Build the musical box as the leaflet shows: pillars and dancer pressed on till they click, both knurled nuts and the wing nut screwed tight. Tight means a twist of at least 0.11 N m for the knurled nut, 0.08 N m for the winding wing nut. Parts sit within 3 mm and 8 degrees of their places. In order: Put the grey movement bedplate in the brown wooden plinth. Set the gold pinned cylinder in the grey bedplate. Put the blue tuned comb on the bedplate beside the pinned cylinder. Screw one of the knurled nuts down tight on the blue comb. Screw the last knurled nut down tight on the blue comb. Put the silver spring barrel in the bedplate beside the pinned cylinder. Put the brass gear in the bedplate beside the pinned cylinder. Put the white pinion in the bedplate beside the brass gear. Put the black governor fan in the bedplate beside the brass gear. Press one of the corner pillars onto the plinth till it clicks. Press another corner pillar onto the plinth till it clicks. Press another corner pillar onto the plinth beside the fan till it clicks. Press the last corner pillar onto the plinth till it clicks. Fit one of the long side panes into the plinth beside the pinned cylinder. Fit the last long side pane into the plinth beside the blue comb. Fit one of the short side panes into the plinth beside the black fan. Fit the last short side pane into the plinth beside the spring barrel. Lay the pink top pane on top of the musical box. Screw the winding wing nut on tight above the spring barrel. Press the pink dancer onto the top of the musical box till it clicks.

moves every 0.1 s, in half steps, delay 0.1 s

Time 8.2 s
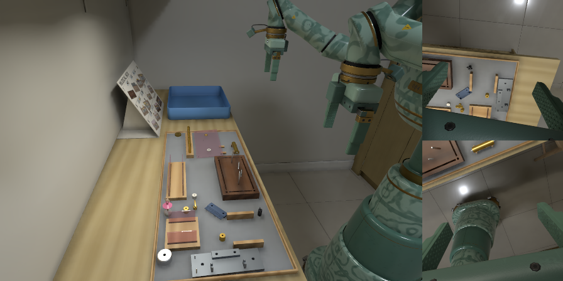C529 R559556477499600500500500600110e620530449 L576561368499600500499500400110e618515309

hold
R503498499 L503490499
L502476496
L502476496
L501488498
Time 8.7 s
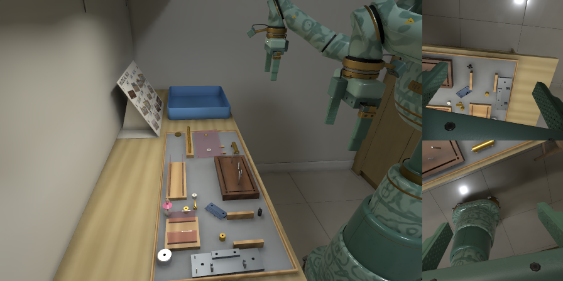C529 R559556477499600500501500600110e620530449 L576558367499600500499500400110e617514308

L503496499
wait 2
R500498500
hold
R497498501502504501500
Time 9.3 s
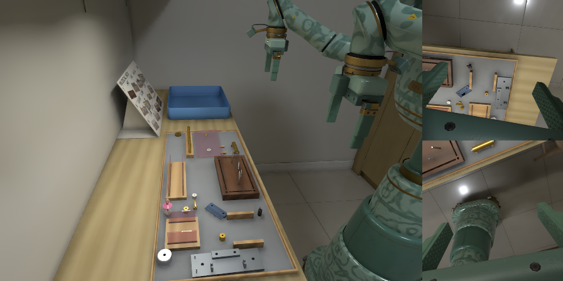C529 R559556477499600500501500600110e620530449 L577557367499600500499500400110e617513307

R495496502504506502500
R493494501504508504500
R490492502506510505500
R488488505511510505500e500504513
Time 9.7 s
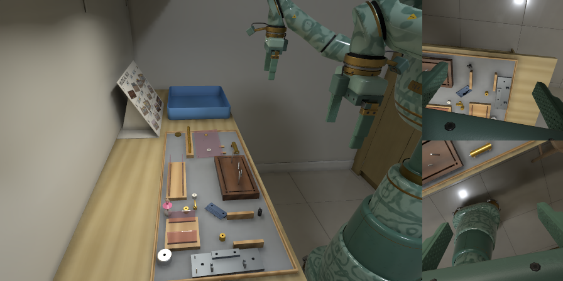C529 R558555477497600503506497600110e620531451 L577557367499600500499500400110e617513307

R485484508513508506500e500504513
R481476511515504510500 L500500500
R481468515521498511500
R479460519528488512500e498506530
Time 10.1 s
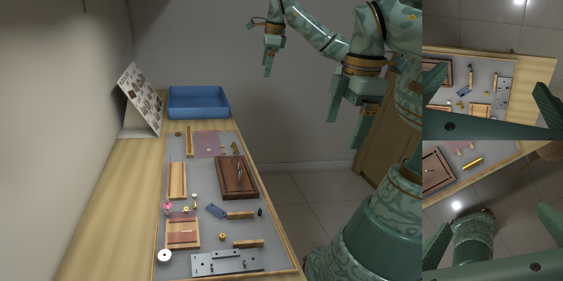C529 R554551479492599514511487599110e620532454 L577557367499600500499500400110e617513307

R477450524534480512500e499506538
R476438526540472513500e498504539
R478430522547464510500e496502540
R479426519551460505500e495502542
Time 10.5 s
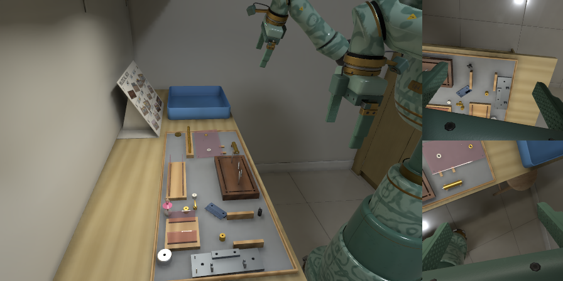C529 R549539484479590538497461592110e620533461 L577557367499600500499500400110e617513307

R480420513556456503500e496500545
R483418503564454501500e498500548
R487422494569452496500e499498551
R492424485574450490500e502498555
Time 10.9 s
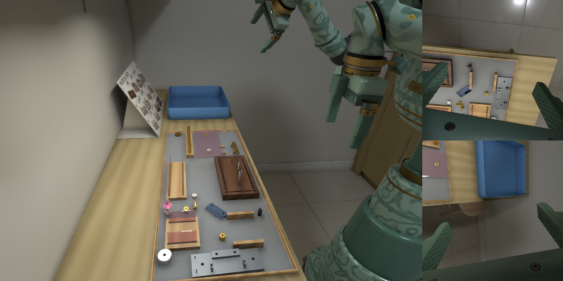C529 R545522485460566564471425560110e619533470 L577557367499600500499500400110e617513307

R496430476580450486500e504496555
R500438464589452479500e505494558
R504448455597454475500e505492561
R510456449607456469500e508490564
